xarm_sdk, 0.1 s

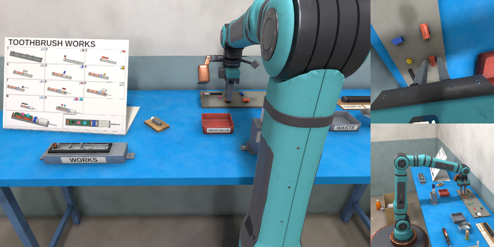R 641 11 36, 0 0 -100, -100 -2 0, 25. Camera -250 168 460, 85 1 -53, 1 -100 0
arm.set_servo_cartesian([641.3, 11.0, 36.3, 180.0, 0.0, -88.6])
arm.set_gripper_position(190)

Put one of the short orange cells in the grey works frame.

arm.set_servo_cartesian([641.3, 11.1, 28.5, 180.0, -0.1, -88.6])
